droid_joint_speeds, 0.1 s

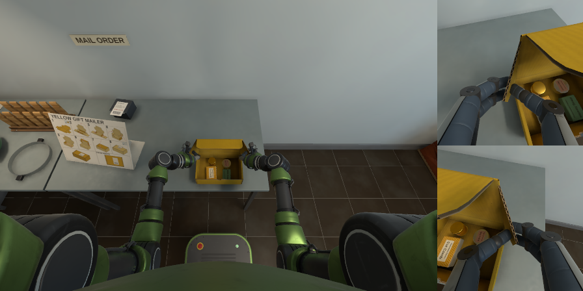R joints 3 -7 92 51 -67 39, 548 -145 181, 70 11 -70, 26 -96 12, 0, tips 0 -5 142, 12 7 145, -12 10 145. L joints 2 -6 91 51 -68 39, 553 135 181, 70 -13 -71, -30 -95 -11, 0, tips 0 7 142, 12 -6 144, -12 -9 144. Torso joints 827. Base. Head 0 60. Camera 99 0 1036, 50 0 -87, 0 -100 0

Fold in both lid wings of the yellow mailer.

[-0.37, -0.18, 0.02, 0.08, 0.99, 0.44, 1.00, 0.000, 0.000, 0.000, 0.000, 0.000, 0.000, 0.000, 0.000, 0.000, -0.35, -0.16, 0.06, 0.06, 0.89, 0.57, 1.00, 0.000, 0.000, 0.000, 0.000, 0.000, 0.000, 0.000, 0.000, 0.000, 0.000, 0.000, 0.000, 0.00, 0.00, 0.00]
